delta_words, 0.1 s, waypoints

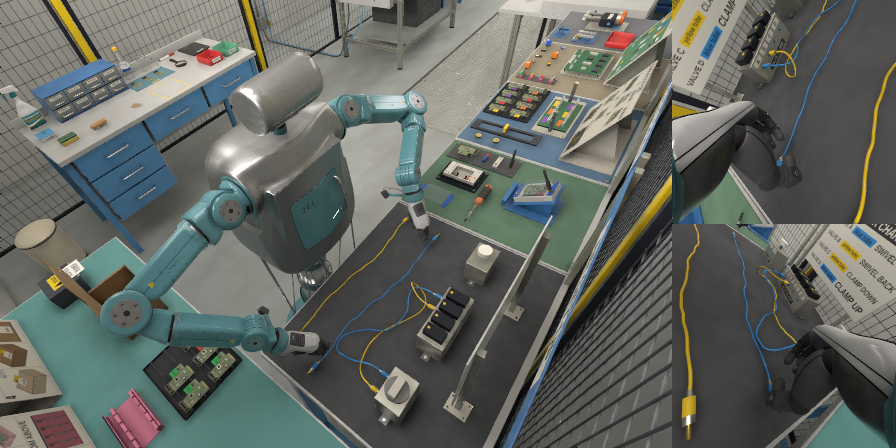R -195 999 411, 4 100 2, 100 -4 2, 14, tips 17 26 107, 17 68 108, 6 43 74. L 162 997 822, 3 98 18, -35 -16 92, 14, tips 17 -27 106, 18 -67 108, 6 -43 74. Base. Camera 1056, -9 74 66, 99 13 0

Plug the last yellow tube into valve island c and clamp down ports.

R left 11 down 3 away 6 tipnear 1 cw 4 tipleft 1 close 1t499500500i500500500m500500499 L left 3 down 3 away 16 ccw 4i500501500m500500500 B500500500
